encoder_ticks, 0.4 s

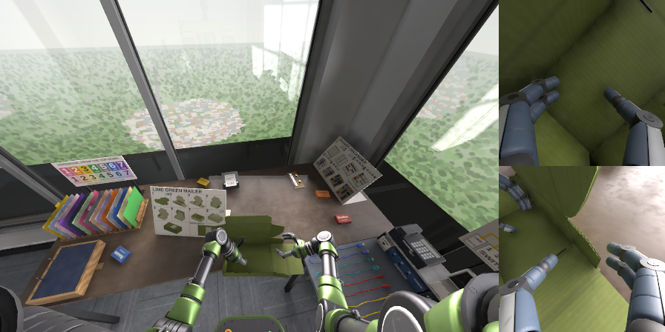R joints 23 4 67 52 -108 -7, 476 -184 53, 48 64 -60, 79 -61 -1, 73, tips 0 -46 146, 12 44 146, -12 44 147. L joints -13 -1 83 40 -93 43, 435 41 25, 25 -23 -94, -77 -64 -5, 66, tips 0 42 145, 12 -41 147, -12 -41 147. Torso joints 762. Base. Camera 116 -2 973, 73 -2 -69, -2 -100 0
2313,2091,2816,2641,820,1972,73,0,-46,146,12,44,146,-12,44,147,1897,2033,2987,2501,995,2536,66,0,42,145,12,-41,147,-12,-41,147,762,0,0,2048

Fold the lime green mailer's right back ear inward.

2266,2108,2775,2655,845,1962,72,0,-45,146,12,45,146,-12,44,146,1897,2042,2953,2501,1014,2520,66,0,42,146,12,-42,147,-12,-41,147,762,0,0,2048
